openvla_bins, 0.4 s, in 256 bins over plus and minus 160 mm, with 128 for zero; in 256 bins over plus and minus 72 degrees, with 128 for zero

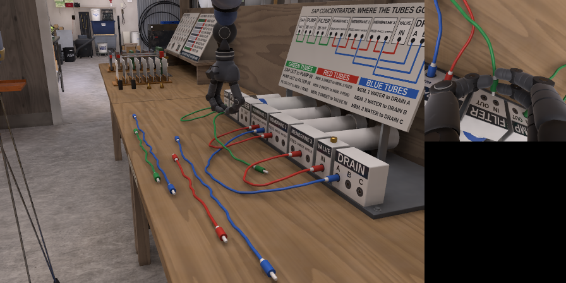R 45 -98 1274, 2 94 34, -69 -23 68, 3, tips 0 -15 159, 15 8 161, -15 13 160. Base. Camera 391, 0 -95 -32

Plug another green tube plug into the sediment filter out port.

143 147 148 129 164 137 0 128 128 128 128 128 128 128 128 128 128 128 128
